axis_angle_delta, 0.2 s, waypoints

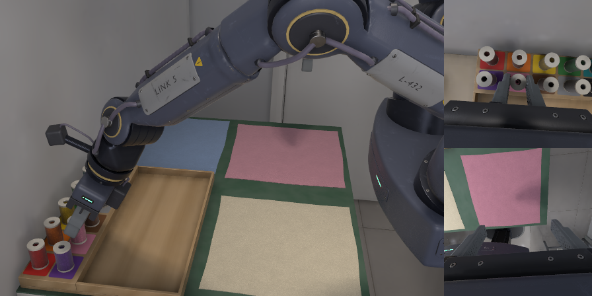R 315 -202 221, 0 0 -100, 0 -100 0, 110. L 678 227 67, 50 0 -87, 0 -100 0, 25. Base. Camera 365 810 570, 11 -86 -50, -99 -13 1

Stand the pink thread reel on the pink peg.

right position: 0.0 0.0 0.0
left position: 0.0 0.0 -0.9; rotation: 0.17 0.22 0.96 0.1; gripper: 2.3
base: 0.0 0.0 0.0
